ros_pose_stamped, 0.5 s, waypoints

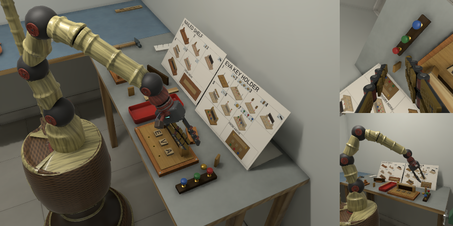R 451 -405 183, 40 -35 -85, -58 62 -53, 38. Base. Camera 44 -1112 1073, 30 67 -68, 91 -42 0
pose: {position: {x: 0.4506, y: -0.4053, z: 0.1825}, orientation: {x: -0.362, y: 0.890, z: -0.248, w: 0.124}}
gripper: {position: 0.0381}
base: {forward: 0.0000, left: 0.0000, turn_left: 0.000}

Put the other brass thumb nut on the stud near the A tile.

pose: {position: {x: 0.4902, y: -0.4150, z: 0.1684}, orientation: {x: -0.601, y: 0.791, z: -0.107, w: 0.024}}
base: {forward: 0.0000, left: -0.0001, turn_left: 0.000}
